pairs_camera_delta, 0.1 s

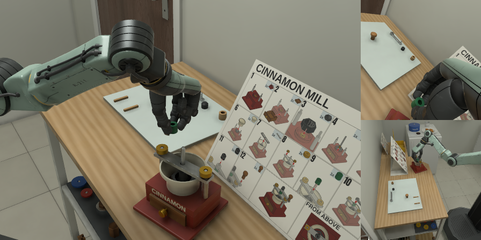R -18 10 864, 0 83 55, 62 -43 65, 13, tips 19 41 148, 31 73 150, 8 72 149, -13 52 68. Base. Camera 668, 0 -83 -55

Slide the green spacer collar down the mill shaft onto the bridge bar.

position x=+14 y=+8 z=-46 rotation rx=+0.0 ry=+0.4 rz=+0.3 grip=-12 thumb thumb_x=+1 thumb_y=+11 thumb_z=-3 index index_x=-1 index_y=-6 index_z=-2 middle middle_x=+0 middle_y=-5 middle_z=-2 ring ring_x=+0 ring_y=+0 ring_z=+0 | base forward=+0 left=+0 turn_left=+0.0
